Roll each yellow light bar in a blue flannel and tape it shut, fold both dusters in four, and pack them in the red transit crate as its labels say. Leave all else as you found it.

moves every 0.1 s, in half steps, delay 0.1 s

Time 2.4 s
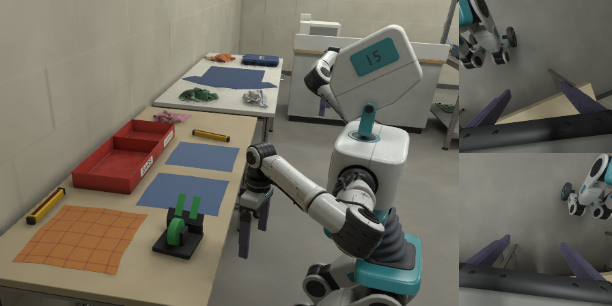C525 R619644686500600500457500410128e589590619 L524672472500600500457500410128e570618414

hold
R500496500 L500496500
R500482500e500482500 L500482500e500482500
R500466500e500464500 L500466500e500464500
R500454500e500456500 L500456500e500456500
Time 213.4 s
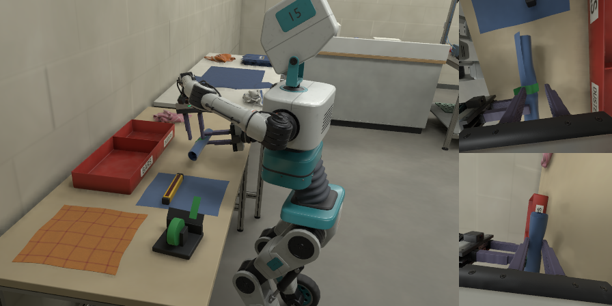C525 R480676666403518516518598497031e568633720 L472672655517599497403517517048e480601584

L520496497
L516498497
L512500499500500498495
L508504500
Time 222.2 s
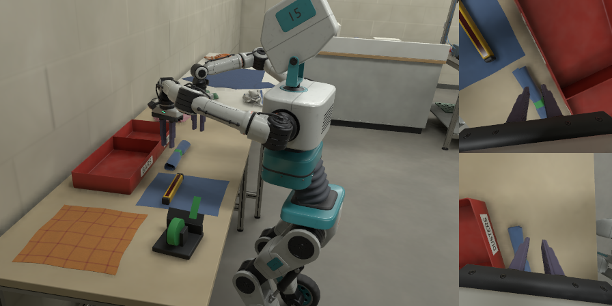C525 R471668669500600500587500450030e539588698 L441673634500600501414500550031e470600564

R439518452500512500500e446518437 L486494493498512500500
R450514461 L492498506
R477508481 L498500504
hold
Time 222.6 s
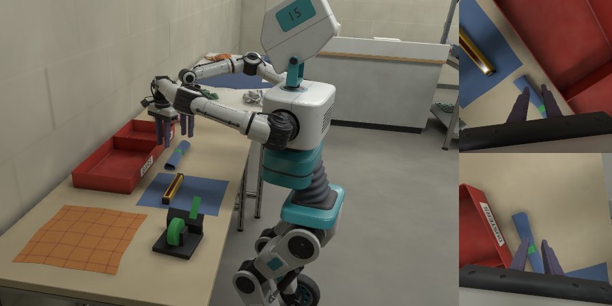C525 R459671658501600500580499441030e527593685 L437672630500600500420500560031e469599563

hold
hold
hold
hold
B500500508
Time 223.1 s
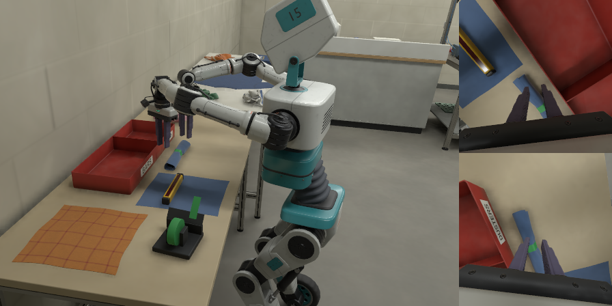C525 R459671659500600500581500441030e528593686 L437672630500600500419500559031e469599563

B500500521
R498500498 L498500496 B500500536
R498500496 B500500549
B500500560
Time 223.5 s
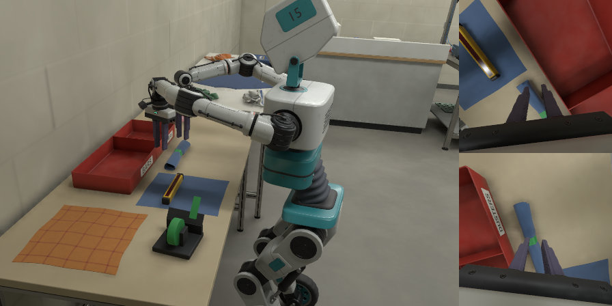C525 R453671649500600500585500447030e518593680 L434672619500600500415500553031e473599552

R500500498 B500500566
L500500498 B500500569
B500500569
B500500566
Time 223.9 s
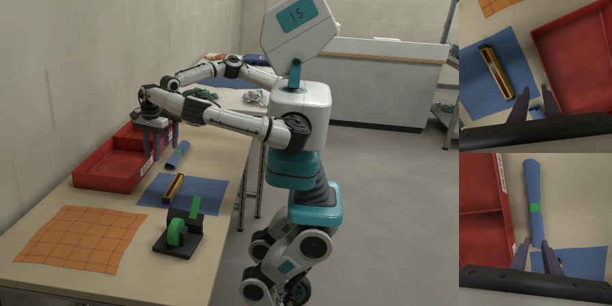C525 R443671622500600500594500466030e500593665 L431672588500600500406500534031e483599530

B500500559
B500500548
L500500502 B500500535
L500500504 B500500521
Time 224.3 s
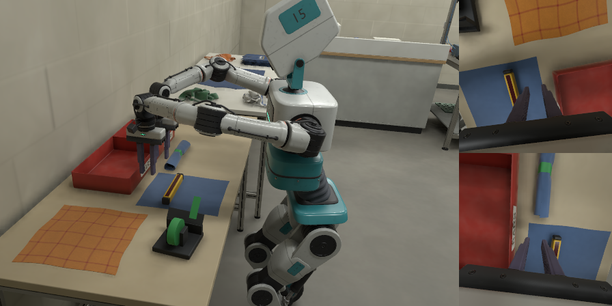C525 R440671598500600500598500482030e489593652 L433672564500600500402500518031e493599516

R500500504
L500500504
L500500502
hold
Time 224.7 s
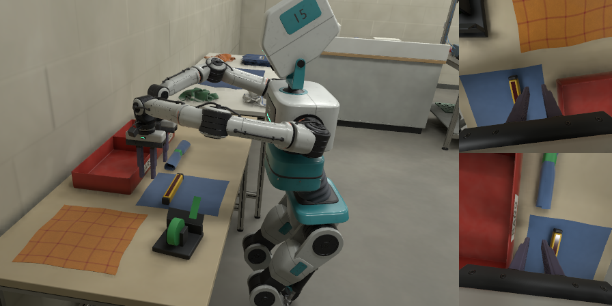C525 R440671596500600500599500485030e488593652 L434672561500600500401500516031e493600515

hold
R500500500
hold
hold
R498526500 L498526500
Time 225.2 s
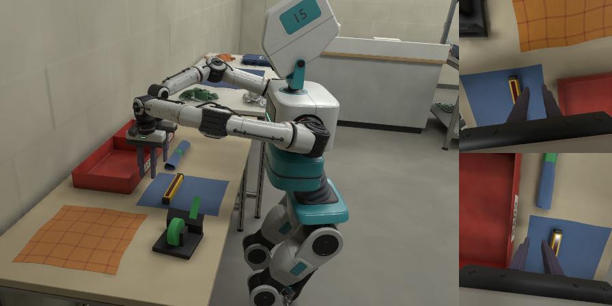C525 R440671596500600500599500485030e488593652 L434672561500600500401500516031e493600515

R496552500 L496552502
R496562500 L494562502
R496560502 L494558502
R496556502e494528494 L496556502
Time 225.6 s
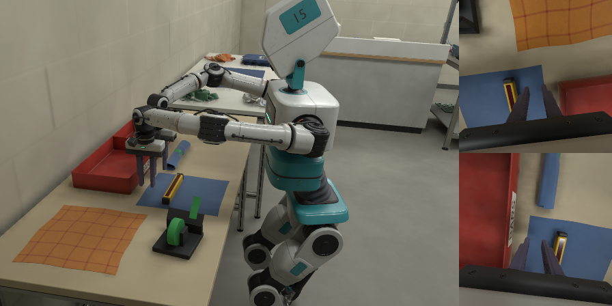C525 R439684596500600500599500485030e487600651 L433684561500600500401500515031e492606516

R494552502e496522492 L496552502
R498538500 L496538502
R500524500 L498524500
R500516500 L500516500
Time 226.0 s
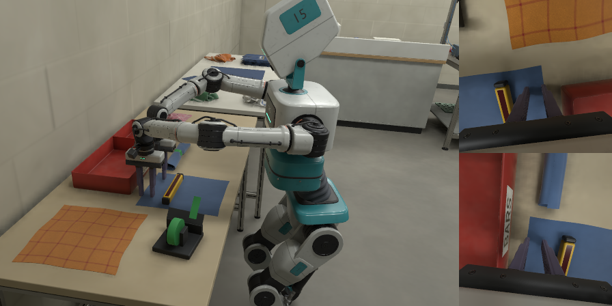C525 R438693596500600500599500485030e486604650 L432693562500600500401500515031e492611518

R500512500500500500495 L500512500500500500495
R502508500 L502506500
R504504500 L504504498
R504504500 L504504498500500500496
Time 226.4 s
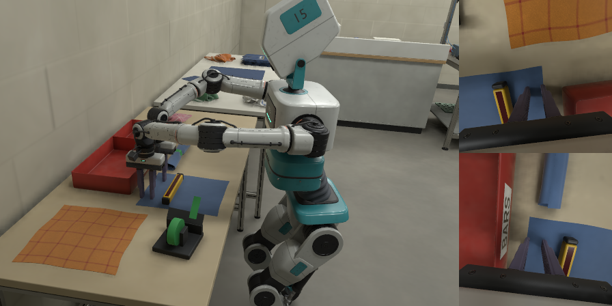C525 R438694596500600500599500485027e486605650 L433694562500600500401500516026e492612517

R504504500500500500496 L504504498500500500496
R506504500500500500496 L504504498500500500496
R506504500500500500496 L504504498500500500496
R504504500500500500496 L504504500500500500496
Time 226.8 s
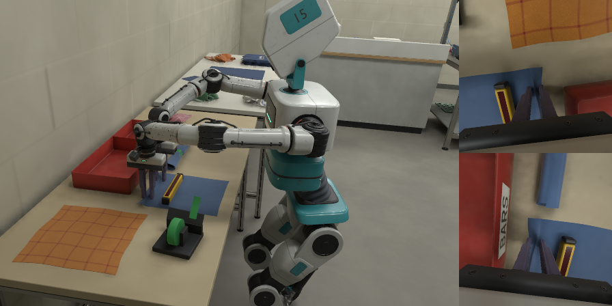C525 R439694596500600500599500485019e486604651 L434694561500600500401500516018e492612516

R504504502500500500496 L506504500500500500496e498492500
R504504502500500500496 L506504500500500500496
R504504500500500498496 L504504500500500498496
R504504500500500498496 L504504498500500498497
